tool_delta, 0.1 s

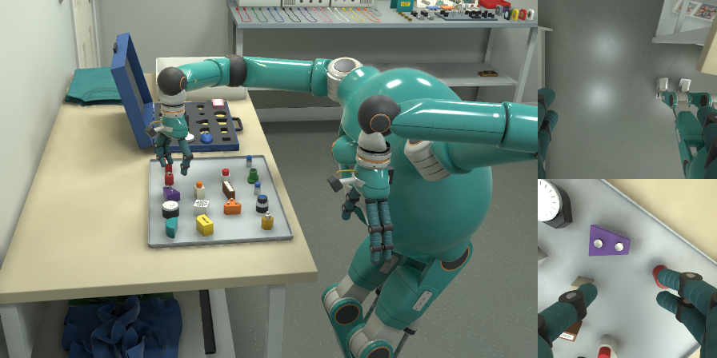R -223 741 1475, 0 100 0, -72 0 70, 55, tips 0 -37 146, 12 36 147, -12 35 147. L 199 616 968, -1 100 0, -31 0 95, 126, tips 0 75 145, 12 -74 147, -12 -74 147. Base. Camera 827, 2 46 89, 100 -4 0

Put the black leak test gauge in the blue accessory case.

R545454500501501462500t500500500i500501500m500500500 L500500500500500500500 B500500500
